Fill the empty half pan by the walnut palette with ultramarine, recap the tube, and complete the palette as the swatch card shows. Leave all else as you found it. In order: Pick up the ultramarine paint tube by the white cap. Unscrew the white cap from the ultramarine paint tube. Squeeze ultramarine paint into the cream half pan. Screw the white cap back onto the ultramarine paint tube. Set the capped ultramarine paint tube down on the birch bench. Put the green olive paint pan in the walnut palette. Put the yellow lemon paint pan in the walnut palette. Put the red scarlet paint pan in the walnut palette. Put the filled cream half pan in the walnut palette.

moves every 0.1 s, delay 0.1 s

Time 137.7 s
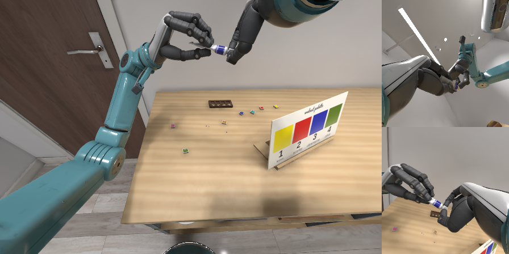C547 R520524323472590533529475592001t518535606i519557609m506545563e597508279 L507519326596513474490598514003t516464624i524446625m507447625e439579292 E503547

hold
hold
hold
hold
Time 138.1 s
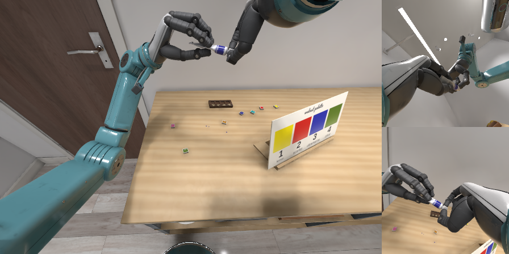C547 R520524323472590533529475592001t518535606i519557609m506545563e597508279 L507519326596513474490598514003t516464624i524446625m507447625e439579292 E503547

hold
L499500500i500501500
L497500501t500499500
L493499502t500501500i500499500m500499500
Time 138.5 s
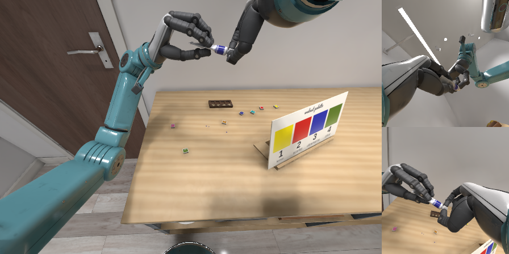C547 R520524323472590533529475592001t518535606i519557609m506545563e597508279 L507519326596513474490598514004t516464624i524445626m507447625e439579292 E503547

L488498503t500502500m500498500
L481497505t500502500i500498499m500497500
L477496506497500501500t500502500i500498500m500497500
L484497504478498506500t500506500i500492500m500492500
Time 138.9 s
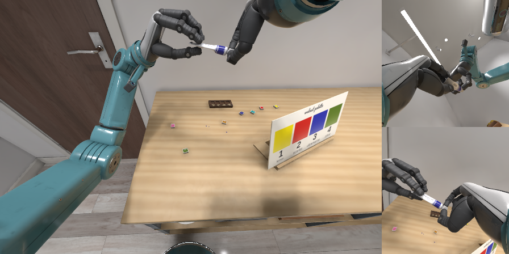C547 R520524323472590533529475592001t518535606i519557609m506545563e597508279 L500518328596513474490599513009t516467625i524442625m507444625e435578293 E503547

L494499502459495511500t500511500i499488500m500487500e458514485
L499500500450493513500t500509499m500488500
L500500499450493513500t500505500
L501500499455493512500
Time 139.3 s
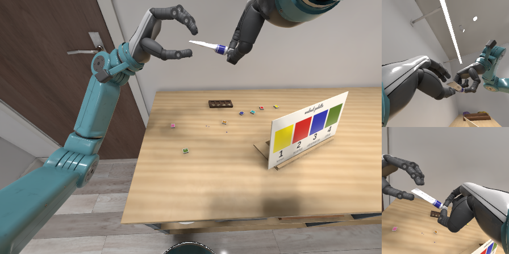C547 R520524323472590533529475592001t518535606i519557609m506545563e597508279 L499518328595514473474582450030t516476624i524431625m507431625e414579288 E503547

L501500499460494510500
L500500499462494510500e446437494
L500500500463494510500
L498500500463494510500
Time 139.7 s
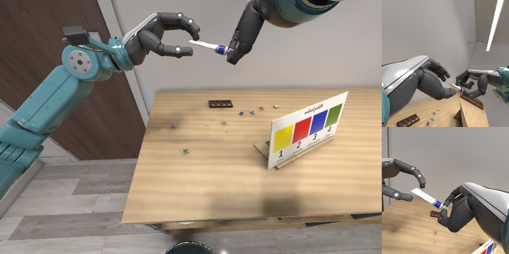C547 R520524323472590533529475592001t518535606i519557609m506545563e597509279 L499518328595514473470544415031t516476625i524431625m507430625e396563286 E503547

L498500501461494510500
L499500502455493512500e495454500
L500500501450492514500
L500499500447492515500
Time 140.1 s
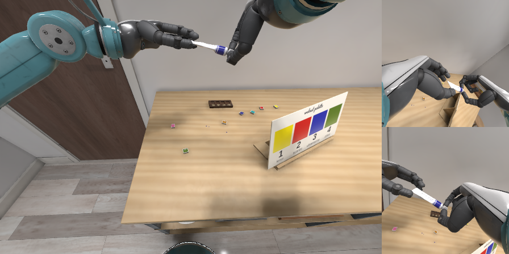C547 R520524323472590533529475592001t518535606i519557609m506545563e597509279 L499518329596513474478472406031t515476625i523431625m507430625e389536285 E503547

L500500500446492514500t500495500i500503500m500502500
L500500500446492514500t500493500i500505500m500505500e526467514
L500500500446493515500i500505500
L501499499447493515500t500494500i500505500m500505500
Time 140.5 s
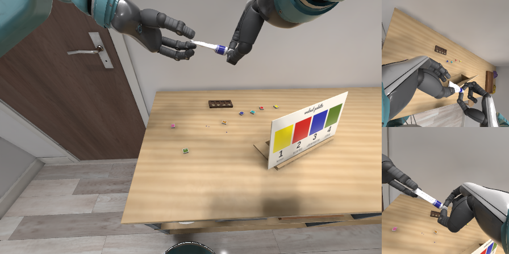C547 R520524323472590533529475592001t518535606i519557609m506545563e597508279 L498518329596513474496416446023t516472625i524434626m507433625e396526289 E503547

L501500499450493514500t499495500i500505500m500505500
L501500499469496510500t499495500i500505500m500505500
L502501500489499504500t500495500i500506500m500505500
L502500500499500501500t500494500i500506500m500505500
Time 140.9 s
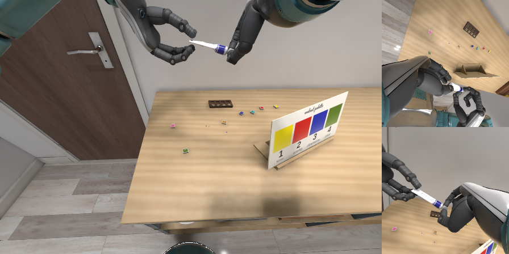C547 R520524323472590533529475592001t518535606i519557609m506545563e597508279 L499518328596514474515401500010t515465625i524441626m507440625e410518295 E503547

Lt500494500i500506500m500505500
Lt500494500i500506500m500505500
L500501500t500495499i500506499m500505500
Lt500498499i500501499m500505500
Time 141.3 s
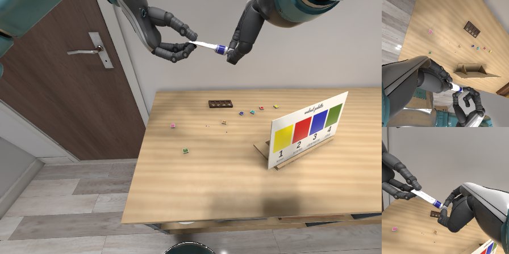C547 R520524323472590533529475592001t518535606i519557609m506545563e597508279 L499518328595515474515401500000t515460625i524446626m507445625e410518295 E503547

L500500500503500499500t500495498i499503499m500501499
L500500500519503495500t501489496i499505498m499502498e483502492
L500500500537506490500t502484494i498508497m499503497
L500500500547507488500
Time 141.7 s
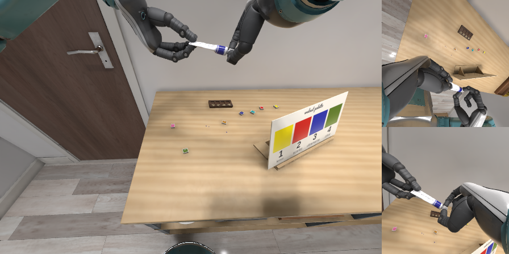C547 R520524323472590533529475592001t518535606i519557609m506545563e597509279 L499518328595514474507404473000t515459624i524447626m506447625e404519293 E503547

L500500500549507487500t502486495m500504498
L500500500548507487500t502487495
L499500499548507487500
L499500500548507487500e479528487
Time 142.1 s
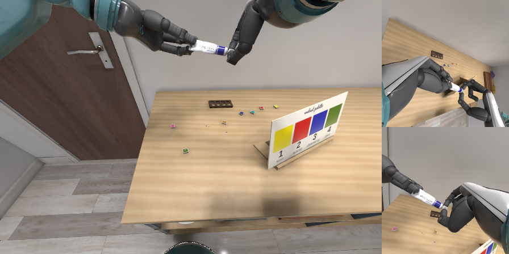C547 R520524323472590533529475592001t518535606i519557609m506545563e597509279 L499518328595515474486445417000t515458624i524447626m506447624e392530288 E503547

L500500500548508487500
L500500500545507487500
L500501500543507488500
L500501501540506489500
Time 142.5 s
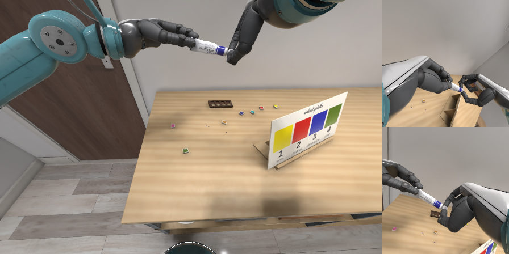C547 R521524323472590533529475592001t518535606i519557609m506545563e597509279 L499518328595515474472512405000t515458624i524447626m506447624e388544285 E503547

L501501501537506489500
L501501501536506490500
L501501502537506490500
L500501502538506489500
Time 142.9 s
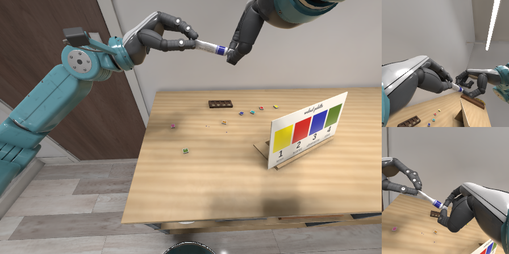C547 R521524323472590533529475592001t518535606i519557609m506545563e597509279 L499518328595516474470558424000t515458624i524447626m506447625e396561286 E503547

L500501501541507487500
L500501501545508487500
L500501501547509487500
L500500500548509487500e548487519
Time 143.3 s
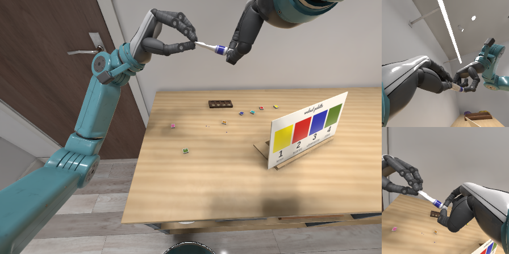C547 R520524323472590533529475592001t518535606i519557609m506545563e597508279 L499519329596515475481597485000t515458624i524447626m506446625e427581290 E503547

L500500499536507489500
L500500499518504495500
L500499499
hold
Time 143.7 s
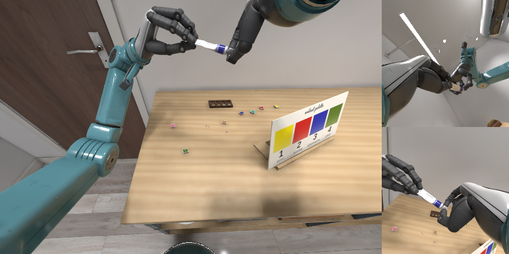C547 R520524323472590533529475592001t518535606i519557609m506545563e597508279 L499518328596514475490598519000t515458624i524447626m506446625e435576294 E503547

hold
L499500501t501491497i499506498
Lt500497499i500502499m500501499
Lt500501500i500499500m500499500
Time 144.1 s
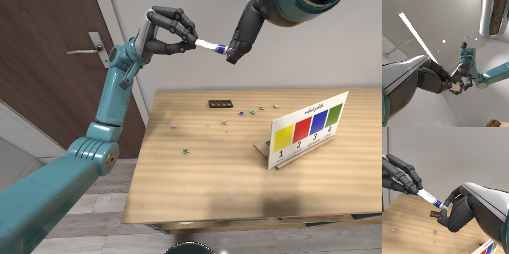C547 R520524323472590533529475592001t519535606i519557609m506545563e597508279 L499518328595515474490598518000t515459624i524447626m507446625e435576294 E503547

L499499500t500501500m500498500
Lt500502500i500498500m500498500
L499500500496499501500t500502500i500498500m500498500
L499500500478497506500t500506500i500493500m500495500
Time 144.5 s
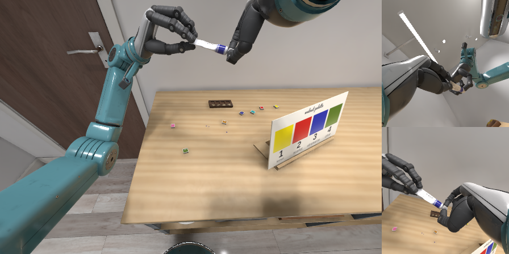C547 R520524323472590533529475592001t518535606i519557609m506545563e597508279 L499518328595515474490598518002t515461624i524445626m507444625e435576294 E503547

L500501500459494511500t500511500i499489500m500489500e464517483
L499501500451492512500t500514500i499487500m500487500
L499500499451492512500
L500500499455493511500i500495500e435472492
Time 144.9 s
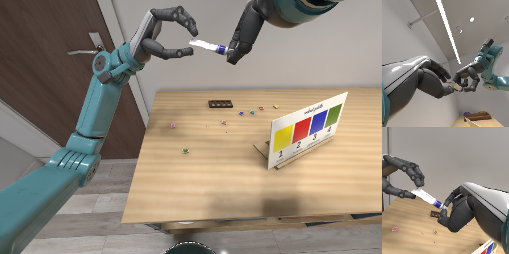C547 R520524323472590533529475592001t518535606i519557609m506545563e597509279 L499518329595515474474584453028t515474624i523432626m507431625e416579288 E503547

L501500500459494510500
L500500500461494510500
L500499500462494510500
L498500500463494510500
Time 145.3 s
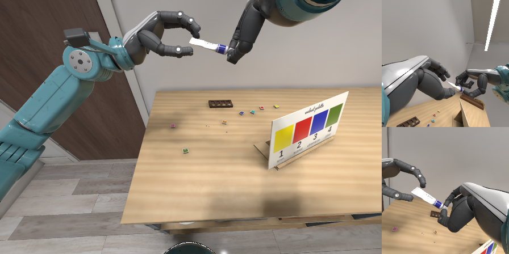C547 R520524323472590533529475592001t518535606i519557609m506545563e597508279 L499518328595515473470547417031t515476624i524430626m507430625e397563286 E503547

L498500501462494510500
L499500501456493512500
L500500501449492514500
L499500501447491515500e513459508
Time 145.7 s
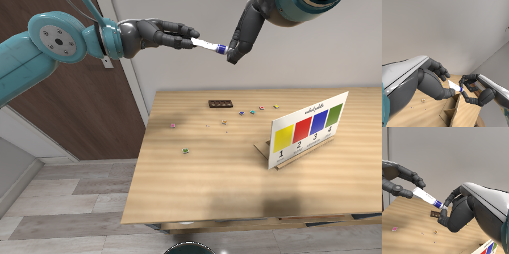C547 R520524323472590533529475592001t518535606i519557609m506545563e597508279 L499518328595514473477476406031t515476624i524430626m507430625e389536285 E503547

L500500501447491515500t500496500i500504500m500503500
L500499500447492515500t500495500i500506500m500504500
L501500500447492514500t500495500i500506500
L500500499447492514500t500495500i500506500m500504501
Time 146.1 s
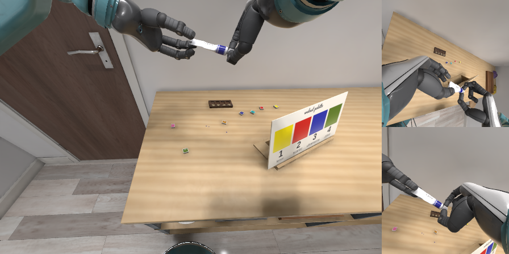C547 R520524323472590533529475592001t518535606i519557609m506545563e597508279 L499518329596514474499413450023t515472624i524435626m507433625e399523291 E503547

L500500499452493513500t500496500i500506500m500504501e533480513
L501500499471496509500t500496500i500506500m500505500
L502500500t500496500i500507500m500506500
Lt500496500i500507500m500506500
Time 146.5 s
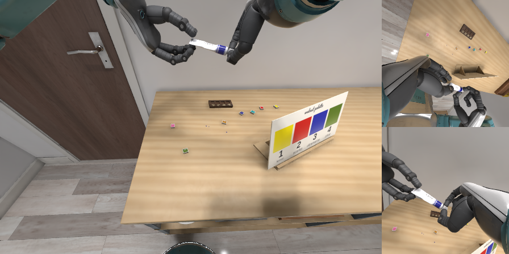C547 R520524323472590533529475592001t518535606i519557609m506545563e597508279 L499518328595515474514401494012t515467624i524442626m507438626e408517294 E503547

L501500500t500496500i500507500m500506500
Lt500495500i500506499m500506499
Lt500495500i500504499m500506499
Lt500495500m500506500
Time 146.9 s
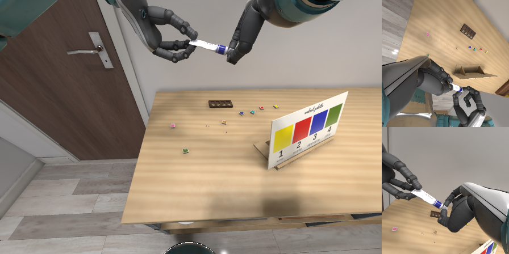C547 R520524323472590533529475592001t518535606i519557609m506545563e597508279 L499518328595515474513401493000t515463625i524449626m507446625e409517294 E503547

L500501500504501498500t500495498i499504499m500502499
L500501500523504493500t501486494i497508497m499505497
L500500500543506489500t503477489i496513494m499509493
L499499500552507486500t503476489i496513494e465518484
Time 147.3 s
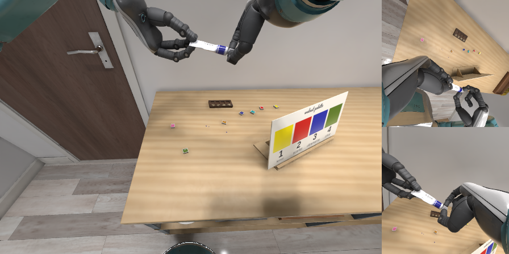C547 R520524323472590533529475592001t518535606i519557609m506545563e597508279 L499518328595514474506404471000t515461624i523450626m506448625e406519293 E503547

Rt503517490 L500499500553508486500t503476489i496514494m499510495
L500500500554508486500
L499500499554508485500t503477490
L499500499554509485500m498509495
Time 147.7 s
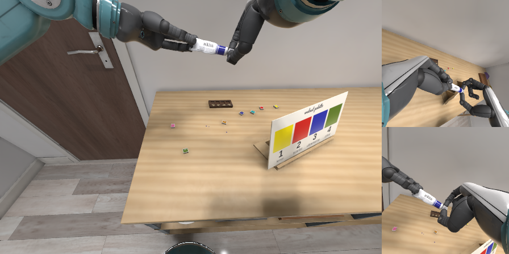C547 R520524323472590533529475592001t518535606i519557609m506545563e597508279 L499518328595515474481462409000t515460624i522450626m507449624e390533286 E503547

L500500499552508486500e491537493
L501501500545507488500
L500501500539506489500
L501501501536506490500
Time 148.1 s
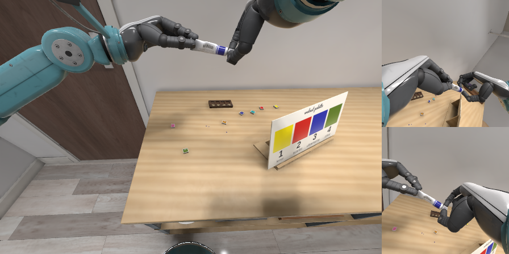C547 R521524323472590533529475592001t518535606i519557609m506545563e597509279 L499518328595515474470531410000t514460624i522450626m506449624e390549285 E503547

L501501501536505490500
L500501501536506490500
L500501501538506489500
L500501501542507488500
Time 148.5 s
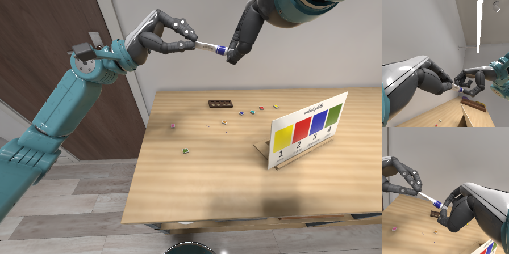C547 R520524323472590533529475592001t518535606i519557609m506545563e597508279 L499518328595516474472576442000t514460624i522450626m506449624e408575287 E503547

L500501501545508487500
L500501501543507488500
L500500500538506489500
L500500500534506491500
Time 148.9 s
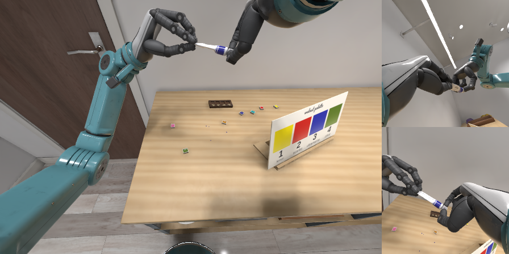C547 R520524323472590533529475592001t518535607i519557609m506545563e597508279 L499518328596514475485599498000t515460624i522449626m506450624e431580291 E503547

L500500500531506492500i497516493m500506496e520478515
L501500500520504495500
L500500500508502498500t501482493i498512495m500504498
Lt500494498i499504499m499501500
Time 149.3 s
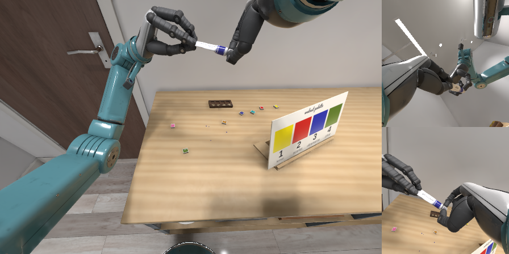C547 R521524323472590534529475592001t518535607i519557608m506545563e597508279 L499518328595514474493596528000t516460624i524449626m507450623e437574295 E503547

L499499500501500500500t499500500i499500500m499500500
L496499501t499501500i498499500m500499500
L491499502t499502500i499499500m500498500
L483498504t499502499i500495501m500497500
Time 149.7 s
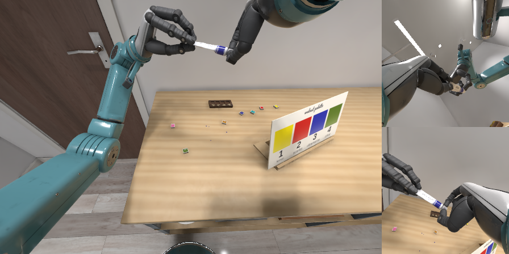C547 R520524323472590533529475592001t518535607i519557609m506545563e597508279 L498518329595514474493596529000t516463625i522448626m506449623e436573295 E503547

L478497506t500505499i500492499m500493500
L481497505t500510500i500485500m500487501
L487497504i500488499m500488502
L493499502t500505501i501491500
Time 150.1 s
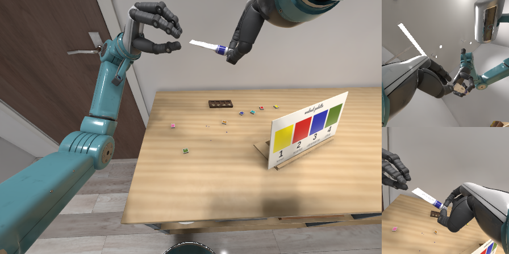C547 R520524323472590533529475592001t518535607i519557609m506545563e597508279 L490517331596514474493596529019t515471624i522437626m506438624e433571296 E503547

Li501497500m500496501
hold
hold
hold
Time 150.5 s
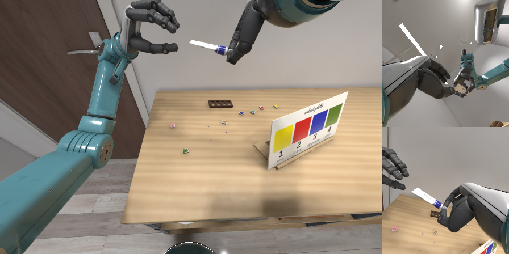C547 R520524323472590533529475592001t518535607i519557609m506545563e597508279 L489517331595514474493596529024t515473625i523434626m506434625e432571296 E503547

hold
hold
R499507504499503500500 L499499499
R497515510498506499500 L497499498500499500500
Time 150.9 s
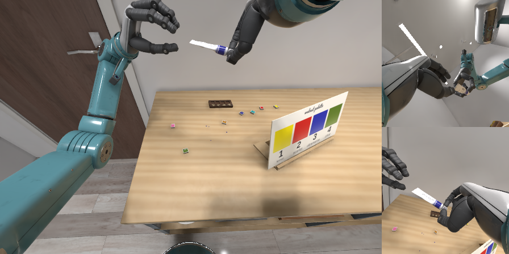C547 R520524323472590533529475592001t518535607i519557609m506545563e597508279 L489517331595514474493596529024t515473625i523434626m506434625e432571296 E503547

R495527518497510498500 L493500497500498499500
R494536524496514498500 L490500496500498498500
R492542527496517498500e472505517 L488499496
R492543529496517498500e470503514 L486498497501499499500
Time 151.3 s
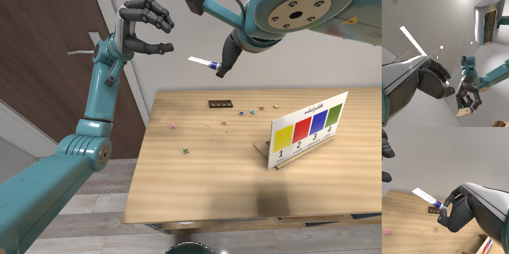C547 R518539333481593532547480586001t518535607i519557609m506545563e587511286 L486516329596513476494596528024t515473625i523434626m506434625e430574295 E503547

R493543529495517498500e468509515 L486498499
R493544529495517498500e465515516 L488499502
R493544529496517498500 L490499505
R492543529496517498500 L492498506
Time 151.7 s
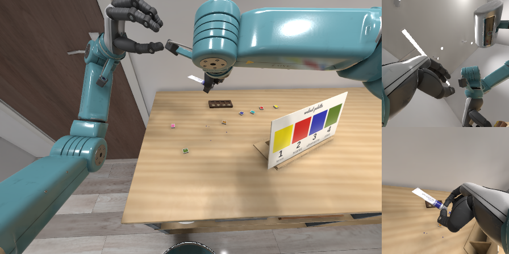C547 R516558345492595529566484573001t518535607i519557609m506545563e573517292 L480516330597512477495596529024t515473625i523434626m506434625e427573295 E503547

R492543528495517498500 L496498507500502501500
R493544529495517498500 L500499508499502502500
R493544530496517499500e454533506 L502500507499502502500
R493543529496517499500e450535501 L502500505
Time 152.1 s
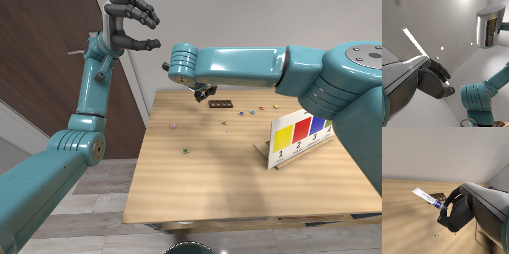C547 R513574356500597523580486558001t518535607i519557609m506545563e560525296 L479515333596514475494596528024t515473625i523434626m506434625e428570296 E503547

R493541524497514499500e450534496
R495538518498510499500e455531492
R498533509499506499500e471524492
R499528503e486518496
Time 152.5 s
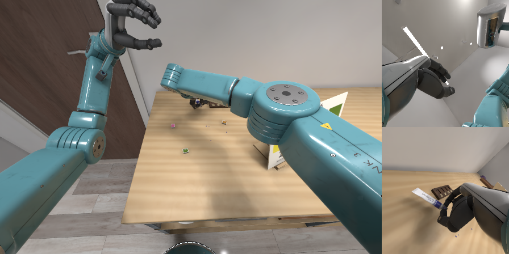C547 R512593365506598517590487542001t518535607i519557609m506545563e537541294 L480515334596514474493596529024t515473625i523434626m506434625e428568297 E503547

R500521502e496513498
R500514501e499511499
R499508500e500508499
R500505500e500505499
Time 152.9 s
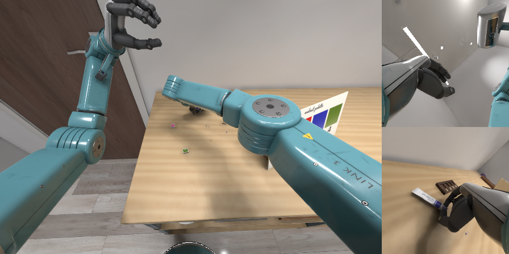C547 R511599365506598518590487541001t518535607i519557609m506545563e535545293 L480515333596514474493596528024t515473625i523434626m506434625e428568297 E503547

Re500502499
Rt502517490i503483489
Rt501511495i502489492m500500502 L500501500
Rt500499498i500502497m500499507
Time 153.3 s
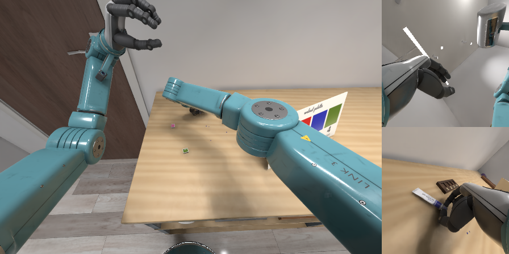C547 R511600365506598518590487542001t518535607i520557609m506545563e535547293 L480515334596514474493596528024t515473625i523434626m506434625e428568297 E503547

Rt499491501i498511499m500500508
Rt500492499i494514500m500501507
R500500500t499490500i496512500m500500506
Rt499495500i498504500
